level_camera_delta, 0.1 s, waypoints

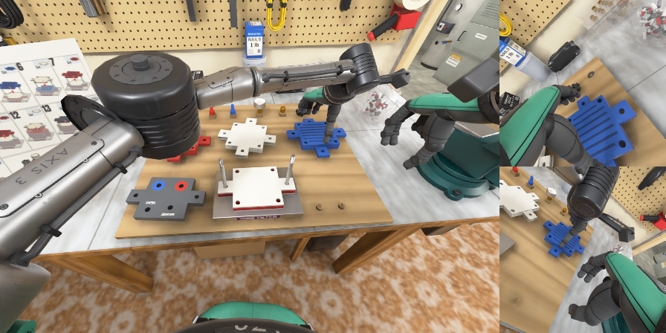R 278 246 257, 0 100 0, -6 0 100, 46, tips 15 16 125, 24 77 125, 6 77 126, -10 40 66, -21 39 60. L 196 329 449, 0 100 2, 6 2 -100, 96, tips 15 18 119, 21 -113 120, 4 -113 122, -12 -113 117, -28 -110 98. Base. Head 3 44. Camera 391, 0 75 66, 100 0 0

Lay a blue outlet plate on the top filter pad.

R500500500500500500499t500500500i500500500m500500500r500500499l500500500 L500504500500500500500t500500500i500501500m499501500r500500500l500499499 B500500500 E500499
